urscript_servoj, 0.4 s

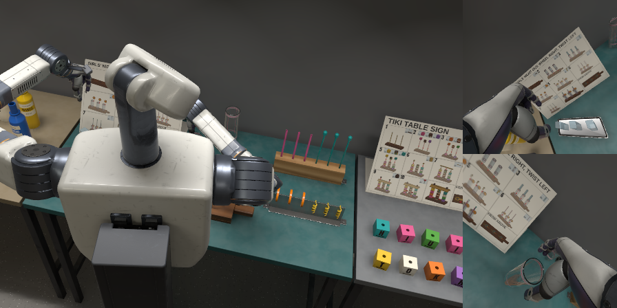R joints 39 14 -46 88 8 -83 50, 623 -80 178, 0 -1 -100, 99 -13 0, 82, tips 15 -2 125, 24 95 126, 7 95 126, -10 41 66, -22 39 60. L joints 73 56 -73 89 68 -58 20, 650 303 313, 0 0 -100, -97 25 0, 27, tips 15 -18 124, 15 -76 126, 6 -43 75, -10 -40 66, -21 -39 59. Torso joints 872. Base. Camera -574 -132 1281, 70 -5 -71, 0 -100 7
servoj([0.6761, 0.2464, -0.7965, 1.5338, 0.1414, -1.4410, 0.8759]) # right
rq_move(37) # right
set_thumb([0.015, -0.002, 0.125]) # right
set_index([0.024, 0.095, 0.126]) # right
set_middle([0.007, 0.095, 0.126]) # right
set_ring([-0.010, 0.041, 0.066]) # right
set_little([-0.022, 0.039, 0.060]) # right
servoj([1.2697, 0.9687, -1.2677, 1.5515, 1.1886, -1.0092, 0.3565]) # left
rq_move(184) # left
set_thumb([0.015, -0.018, 0.124]) # left
set_index([0.015, -0.076, 0.126]) # left
set_middle([0.006, -0.043, 0.075]) # left
set_ring([-0.010, -0.040, 0.066]) # left
set_little([-0.021, -0.039, 0.059]) # left
set_torso([0.872])
set_base([0.000, 0.000, 0.0000])

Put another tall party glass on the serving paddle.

servoj([0.6330, 0.2370, -0.8115, 1.4593, 0.1037, -1.3393, 0.8929]) # right
rq_move(36) # right
set_thumb([0.016, -0.003, 0.124]) # right
set_ring([-0.010, 0.041, 0.065]) # right
set_little([-0.021, 0.039, 0.060]) # right
rq_move(185) # left
set_thumb([0.015, -0.018, 0.125]) # left
set_middle([0.006, -0.043, 0.074]) # left
set_little([-0.021, -0.039, 0.060]) # left
set_base([0.000, 0.000, -0.0002])
